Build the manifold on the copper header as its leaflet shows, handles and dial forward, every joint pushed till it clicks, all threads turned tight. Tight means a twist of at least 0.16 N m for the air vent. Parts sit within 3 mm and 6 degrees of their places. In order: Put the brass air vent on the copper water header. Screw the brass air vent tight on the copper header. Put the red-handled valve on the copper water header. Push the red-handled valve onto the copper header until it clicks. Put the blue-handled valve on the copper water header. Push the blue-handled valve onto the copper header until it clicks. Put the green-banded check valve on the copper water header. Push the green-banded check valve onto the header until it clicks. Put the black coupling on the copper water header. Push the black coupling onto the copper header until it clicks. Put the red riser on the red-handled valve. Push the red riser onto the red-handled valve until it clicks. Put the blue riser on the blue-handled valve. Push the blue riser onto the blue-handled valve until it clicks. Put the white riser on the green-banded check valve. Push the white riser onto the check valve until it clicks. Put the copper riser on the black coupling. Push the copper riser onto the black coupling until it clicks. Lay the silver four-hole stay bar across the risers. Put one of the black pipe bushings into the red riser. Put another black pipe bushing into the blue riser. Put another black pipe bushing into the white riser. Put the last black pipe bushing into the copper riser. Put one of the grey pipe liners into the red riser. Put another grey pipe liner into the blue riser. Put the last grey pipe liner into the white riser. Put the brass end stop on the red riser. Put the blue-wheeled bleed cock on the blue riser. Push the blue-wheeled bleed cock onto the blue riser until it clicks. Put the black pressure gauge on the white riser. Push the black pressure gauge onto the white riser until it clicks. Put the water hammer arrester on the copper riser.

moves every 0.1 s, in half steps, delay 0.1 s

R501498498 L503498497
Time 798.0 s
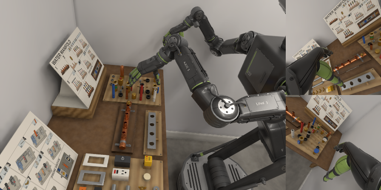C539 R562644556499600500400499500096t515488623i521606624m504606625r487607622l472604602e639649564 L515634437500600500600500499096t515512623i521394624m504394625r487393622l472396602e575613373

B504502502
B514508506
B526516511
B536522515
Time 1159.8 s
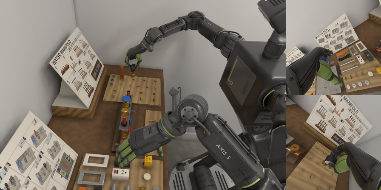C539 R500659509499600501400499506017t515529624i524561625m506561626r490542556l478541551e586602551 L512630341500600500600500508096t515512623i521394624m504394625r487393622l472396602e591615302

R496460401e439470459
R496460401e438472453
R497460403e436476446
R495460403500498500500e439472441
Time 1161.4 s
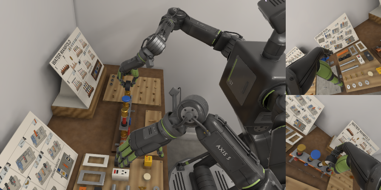C539 R495641443500600500400500505017t515529624i524561625m506561626r490542556l478541551e550589512 L512630341500600500600500508096t515512623i521394624m504394625r487393622l472396602e591615301

hold
hold
hold
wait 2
R503496504
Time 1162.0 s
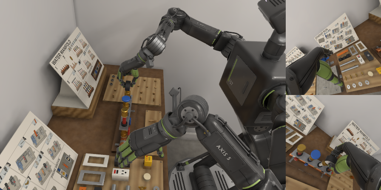C539 R495641443500600500400500505017t515529624i524561625m506561626r490542556l478541551e550589513 L512630341500600500600500508096t515512623i521394624m504394625r487393622l472396602e591615301

R503498505
hold
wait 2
R500498502500502500500
R500502502500504498500
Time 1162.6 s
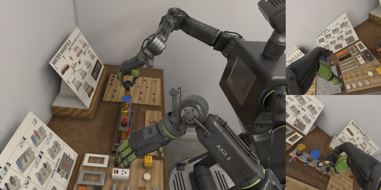C539 R496642443500600500400500505017t515529624i524561625m506561626r490542556l478541551e550589513 L512630341500600500600500508096t515512623i521394624m504394625r487393622l472396602e591615301

R500508502500504498500
R500510502
R502508502
R502508502
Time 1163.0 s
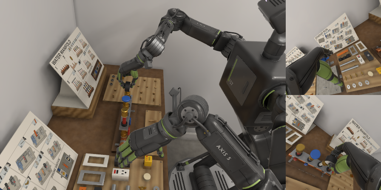C539 R495643443501600500400501508017t515529624i524561625m506561626r490542556l478541551e550590512 L512630341500600500600500508096t515512623i521394624m504394625r487393622l472396602e591615301

R502508502
R502508502
R502508502
hold
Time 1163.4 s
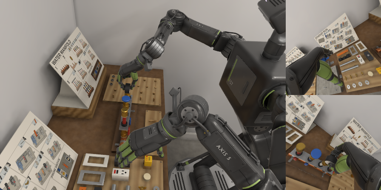C539 R495646443501600500400501508017t515529624i524561625m506561626r490542556l478541551e550591512 L512630341500600500600500508096t515512623i521394624m504394625r487393622l472396602e591615301

hold
Rt500516495i498491497m500492497r499501499l500501500
R503502504
R503506504
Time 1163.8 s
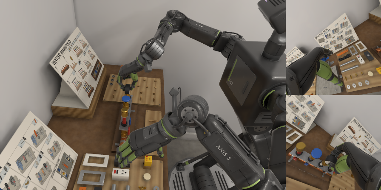C539 R495647443501600500400501508017t515529624i524561625m507561626r490542556l478541551e550592512 L512630341500600500600500508096t515512623i521394624m504394625r487393622l472396602e591615301

R504508501
R504506501t501512497i499494498m499494498
R502504502t500504499i500498499m500498499
Rt500499500i500501500m500501500e499496496
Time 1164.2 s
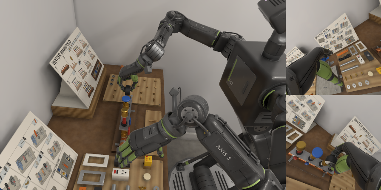C539 R495649443501600500400501508017t515529624i523561625m507562626r490543556l478542551e549593512 L512630341500600500600500508096t515512623i521394624m504394625r487393622l472396602e591615301

Rt500497500i500503500m500503500
Rt500495500i500505500m500505500
Rt500493500i500508500m500509499r500498504l501498503
Rt500497500m500506499r500499504l500499503
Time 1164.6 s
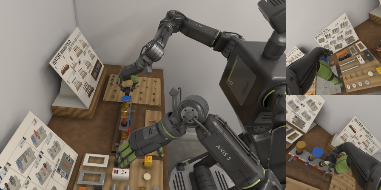C539 R495649443500600500400500508024t515526624i524565625m507565626r490543556l478542551e549592512 L512630341500600500600500508096t515512623i521394624m504394625r487393622l472396602e591615301

Rr500498507l501498505
R503496504i500501500l500499503
R505480503r500500503
R505464503498500502500r500500502l500500502
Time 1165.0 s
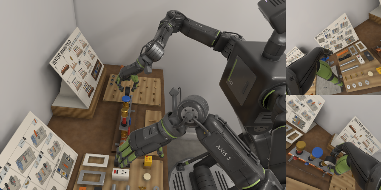C539 R495649443501600500400501508034t515523624i524571625m507571625r490540563l478540556e549592512 L512630341500600500600500508096t515512623i521394624m504394625r487393622l472396602e591615302

R505460503r500500502
R505466503
R504480501r500500501l501500501
Rr500500501l501500501
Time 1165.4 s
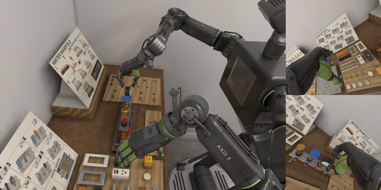C539 R496642443499600500400500507033t515523624i524571625m507571625r490540565l478539558e551589513 L512630341500600500600500508096t515512623i521394624m504394625r487393622l472396602e591615302

hold
Rt500505500i500495500m499495500l500500501
hold
Ri500495500m500495500
